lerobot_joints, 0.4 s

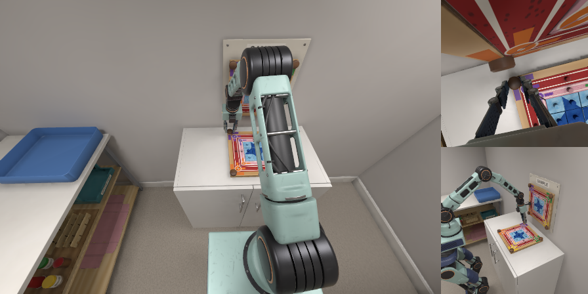R joints -7 52 -1 82 -1 35 7, 665 64 857, 20 0 -98, 0 -100 0, 33. Torso joints 378. Base. Camera -3 134 1509, 63 -1 -77, -2 -100 0
{"j1.pos": -6.8, "j2.pos": 51.8, "j3.pos": -0.7, "j4.pos": 81.9, "j5.pos": -1.3, "j6.pos": 34.5, "j7.pos": 7.2, "grip.pos": 24, "t1.pos": 377.8, "forward.pos": 0.0, "left.pos": 0.0, "turn_left.pos": 0.0}

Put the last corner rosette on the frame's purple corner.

{"j1.pos": -6.7, "j2.pos": 52.8, "j3.pos": -0.7, "j4.pos": 81.7, "j5.pos": -1.3, "j6.pos": 33.8, "j7.pos": 7.1, "grip.pos": 0, "t1.pos": 377.7, "forward.pos": 0.0, "left.pos": 0.0, "turn_left.pos": 0.0}
